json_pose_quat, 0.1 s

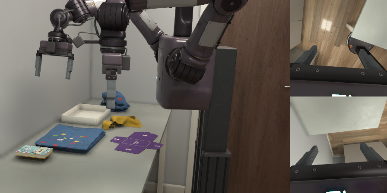R 542 68 434, 8 24 -97, -96 28 -1, 110. L 321 466 441, 0 0 -100, 0 -100 0, 110. Base. Camera 314 1321 636, -9 -97 -21, -100 8 5
{"right": {"position": [0.542, 0.068, 0.434], "rotation": [0.105, -0.596, 0.793, 0.072], "gripper": 0.110}, "left": {"position": [0.321, 0.466, 0.441], "rotation": [0.001, 1.000, 0.000, -0.001], "gripper": 0.110}, "base": [0.000, 0.000, 0.000]}

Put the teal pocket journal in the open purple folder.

{"right": {"position": [0.560, 0.064, 0.419], "rotation": [0.108, -0.443, 0.885, 0.094]}}
